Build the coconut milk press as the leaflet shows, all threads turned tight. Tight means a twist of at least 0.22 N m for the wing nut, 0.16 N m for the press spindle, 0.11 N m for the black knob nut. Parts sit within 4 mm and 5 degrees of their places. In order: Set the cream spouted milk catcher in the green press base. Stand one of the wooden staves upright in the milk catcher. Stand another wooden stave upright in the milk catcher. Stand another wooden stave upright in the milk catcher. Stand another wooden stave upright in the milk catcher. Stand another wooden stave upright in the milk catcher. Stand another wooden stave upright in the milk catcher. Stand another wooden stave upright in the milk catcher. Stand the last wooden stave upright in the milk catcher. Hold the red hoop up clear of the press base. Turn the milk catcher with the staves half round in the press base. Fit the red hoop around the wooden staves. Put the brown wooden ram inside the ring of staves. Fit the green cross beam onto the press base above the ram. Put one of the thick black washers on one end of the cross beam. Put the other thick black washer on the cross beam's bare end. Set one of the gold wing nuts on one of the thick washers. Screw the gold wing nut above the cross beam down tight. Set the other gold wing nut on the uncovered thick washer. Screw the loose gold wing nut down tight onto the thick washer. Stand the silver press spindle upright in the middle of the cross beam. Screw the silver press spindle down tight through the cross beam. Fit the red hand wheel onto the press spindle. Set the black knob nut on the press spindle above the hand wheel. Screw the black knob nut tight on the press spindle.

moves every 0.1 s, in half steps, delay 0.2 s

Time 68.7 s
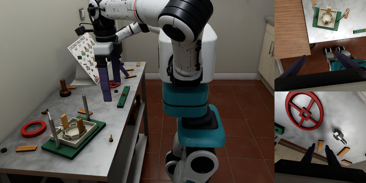C527 R474658612548586516469500595045e511571602 L475590422500600500515500599128e523522364

R500510500
R500504500
hold
R500500500500500500470
hold
hold
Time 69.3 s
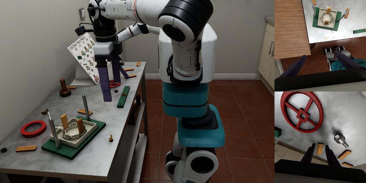C527 R474661612548587516469500595045e511572602 L475590422500600500515500599128e523522364

hold
hold
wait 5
R499494498
R496488495
R493482485498500501500
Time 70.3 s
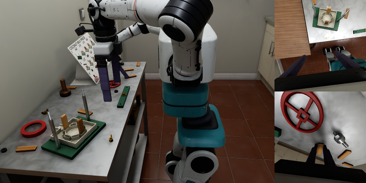C527 R474661612547587516469500595025e511572602 L475590422500600500515500599128e523522364

R489478470497500502500
R484474454498500504500
R477472436498500507500
R472470417496500508500e488478489
R470470401493500511500e483476485
